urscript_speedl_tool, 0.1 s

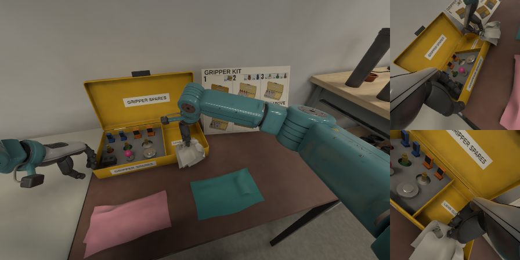R -34 425 414, 7 96 -26, -24 26 93, 0, tips 12 34 125, 21 47 125, 2 50 126. L -328 388 259, 0 100 0, -25 0 -97, 20, tips 15 -29 124, 21 -65 126, 4 -64 125. Base. Head -14 41. Camera 500, 0 66 75, 100 0 0

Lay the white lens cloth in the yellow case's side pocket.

speedl(in_tool([0.001, 0.056, 0.031, 0.00, 0.00, 0.00]), a=5) # right
rq_move(255) # right
set_thumb([0.000, 0.000, 0.000]) # right
set_index([0.000, 0.000, 0.000]) # right
set_middle([0.000, 0.000, 0.000]) # right
speedl(in_tool([0.000, 0.000, 0.000, 0.00, 0.00, 0.00]), a=5) # left
rq_move(200) # left
set_thumb([0.000, 0.000, 0.000]) # left
set_index([0.000, 0.000, 0.000]) # left
set_middle([0.000, 0.000, 0.000]) # left
set_base([0.000, 0.000, 0.00])
set_head([0.00, 0.00])
